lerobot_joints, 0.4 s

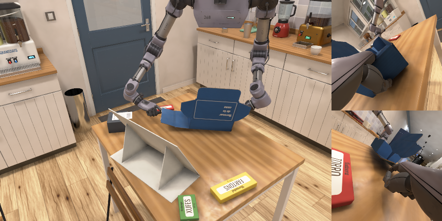R joints -8 30 67 96 -78 -114, 270 -325 14, 7 38 -92, 19 90 38, 0, tips 33 78 94, 26 110 121, 5 40 64, -11 37 58, -27 36 55. L joints -24 2 100 58 -75 -97, 214 113 27, 4 -29 -96, -14 95 -29, 10, tips 16 -38 122, 22 -64 124, 5 -63 124, -12 -62 121, -32 -64 109. Torso joints 643. Base. Camera 1445 123 810, -82 -27 -51, -29 96 -4
{"right_j1.pos": -7.6, "right_j2.pos": 30.4, "right_j3.pos": 66.8, "right_j4.pos": 96.2, "right_j5.pos": -77.7, "right_j6.pos": -114.0, "right_grip.pos": 0, "right_thumb_x.pos": 33.0, "right_thumb_y.pos": 77.9, "right_thumb_z.pos": 94.2, "right_index_x.pos": 26.5, "right_index_y.pos": 110.2, "right_index_z.pos": 121.2, "right_middle_x.pos": 5.0, "right_middle_y.pos": 40.0, "right_middle_z.pos": 64.0, "right_ring_x.pos": -11.2, "right_ring_y.pos": 37.4, "right_ring_z.pos": 58.4, "right_little_x.pos": -26.9, "right_little_y.pos": 36.3, "right_little_z.pos": 54.5, "left_j1.pos": -24.0, "left_j2.pos": 2.1, "left_j3.pos": 99.6, "left_j4.pos": 57.9, "left_j5.pos": -74.8, "left_j6.pos": -96.7, "left_grip.pos": 10, "left_thumb_x.pos": 15.8, "left_thumb_y.pos": -38.5, "left_thumb_z.pos": 121.6, "left_index_x.pos": 22.0, "left_index_y.pos": -63.8, "left_index_z.pos": 124.5, "left_middle_x.pos": 5.0, "left_middle_y.pos": -62.7, "left_middle_z.pos": 124.0, "left_ring_x.pos": -12.1, "left_ring_y.pos": -61.8, "left_ring_z.pos": 120.9, "left_little_x.pos": -31.6, "left_little_y.pos": -64.0, "left_little_z.pos": 109.1, "t1.pos": 643.0, "forward.pos": 0.0, "left.pos": 0.0, "turn_left.pos": 0.0}

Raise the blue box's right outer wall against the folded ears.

{"right_j1.pos": -7.6, "right_j2.pos": 30.4, "right_j3.pos": 66.8, "right_j4.pos": 96.2, "right_j5.pos": -77.7, "right_j6.pos": -114.0, "right_grip.pos": 0, "right_thumb_x.pos": 33.0, "right_thumb_y.pos": 77.9, "right_thumb_z.pos": 94.2, "right_index_x.pos": 26.4, "right_index_y.pos": 110.0, "right_index_z.pos": 120.8, "right_middle_x.pos": 5.0, "right_middle_y.pos": 40.0, "right_middle_z.pos": 63.9, "right_ring_x.pos": -11.0, "right_ring_y.pos": 37.5, "right_ring_z.pos": 58.8, "right_little_x.pos": -26.5, "right_little_y.pos": 35.8, "right_little_z.pos": 55.1, "left_j1.pos": -27.5, "left_j2.pos": 2.4, "left_j3.pos": 111.4, "left_j4.pos": 56.6, "left_j5.pos": -79.2, "left_j6.pos": -89.6, "left_grip.pos": 38, "left_thumb_x.pos": 14.7, "left_thumb_y.pos": -21.1, "left_thumb_z.pos": 124.1, "left_index_x.pos": 23.3, "left_index_y.pos": -76.9, "left_index_z.pos": 125.5, "left_middle_x.pos": 5.0, "left_middle_y.pos": -75.1, "left_middle_z.pos": 125.0, "left_ring_x.pos": -13.4, "left_ring_y.pos": -74.2, "left_ring_z.pos": 122.0, "left_little_x.pos": -33.8, "left_little_y.pos": -74.6, "left_little_z.pos": 109.1, "t1.pos": 643.1, "forward.pos": 0.1, "left.pos": -0.1, "turn_left.pos": 0.0}
